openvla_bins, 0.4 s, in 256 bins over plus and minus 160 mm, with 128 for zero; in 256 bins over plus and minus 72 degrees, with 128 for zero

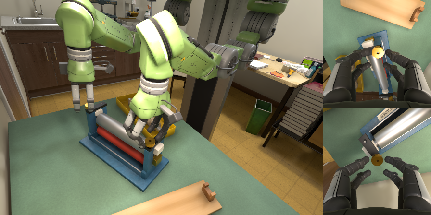R -249 -11 548, -17 84 52, 38 54 -75, 34, tips 19 -25 147, 18 25 146, -18 23 146, -18 -23 146. L -40 76 459, -15 79 59, -78 27 -56, 35, tips 18 25 147, 18 -25 147, -18 -23 146, -18 23 146. Base. Camera 1336, 11 -83 -54

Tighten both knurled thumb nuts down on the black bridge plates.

136 132 123 137 58 82 68 128 128 128 128 128 128 128 128 128 128 128 128 124 134 119 136 58 82 69 128 128 128 128 128 128 128 127 128 128 129 128 128 128 128
